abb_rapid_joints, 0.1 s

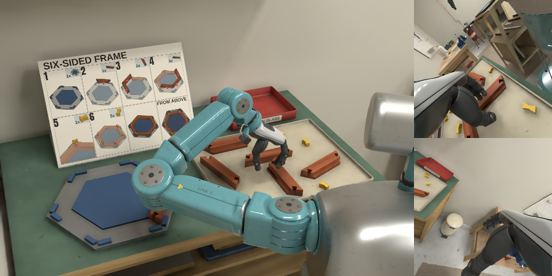R joints 165 68 -80 110 109 -115 47, 371 -333 300, 0 0 -100, 100 0 0, 96, tips 15 -12 123, 21 106 124, 4 106 125. L joints 101 70 -60 120 114 -78 -21, 446 228 73, -1 1 -100, -27 96 1, 41, tips 15 -18 125, 21 -75 125, 4 -75 125. Torso joints 145. Base. Camera -648 448 891, 83 -4 -56, -3 -100 3
T_ROB_R: MoveAbsJ [165.3,68.4,-79.8,110.2,109.3,-115.0,46.8], vmax, fine, tool0;
T_ROB_R: g_MoveTo 96.0;
T_ROB_R: Set_thumb [15.0,-12.0,123.1];
T_ROB_R: Set_index [21.2,105.6,124.3];
T_ROB_R: Set_middle [4.0,106.3,125.3];
T_ROB_L: MoveAbsJ [101.0,69.7,-60.3,120.1,114.1,-78.0,-20.9], vmax, fine, tool0;
T_ROB_L: g_MoveTo 41.3;
T_ROB_L: Set_thumb [15.0,-18.5,124.7];
T_ROB_L: Set_index [20.9,-74.7,125.4];
T_ROB_L: Set_middle [3.9,-74.9,125.4];
Set_torso [144.7];
Set_base [0.0,0.0,0.0];

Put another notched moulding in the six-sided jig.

T_ROB_L: MoveAbsJ [100.4,64.4,-62.0,121.9,107.2,-74.2,-12.4], vmax, fine, tool0;
T_ROB_L: g_MoveTo 40.8;
T_ROB_L: Set_thumb [14.8,-19.3,124.6];
T_ROB_L: Set_index [20.8,-74.7,125.4];
T_ROB_L: Set_middle [3.9,-74.6,125.6];
Set_base [-0.2,0.2,0.0];
